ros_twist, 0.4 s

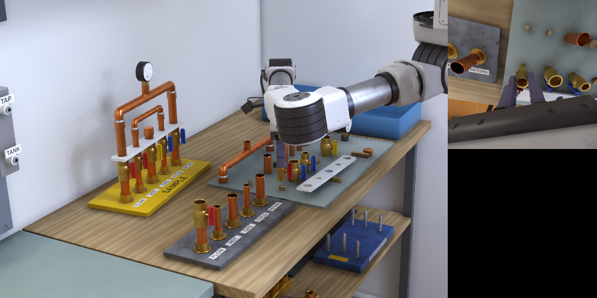R 620 3 90, 0 0 -100, 42 -91 0, 21. Base. Camera -157 1541 756, 49 -80 -34, -86 -51 -4

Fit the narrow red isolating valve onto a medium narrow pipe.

twist: {linear: {x: 0.001, y: 0.133, z: 0.134}, angular: {x: 0.00, y: 0.00, z: 0.00}}
gripper: {position: 0.000}
cmd_vel: {linear: {x: 0.000, y: 0.000}, angular: {z: 0.000}}
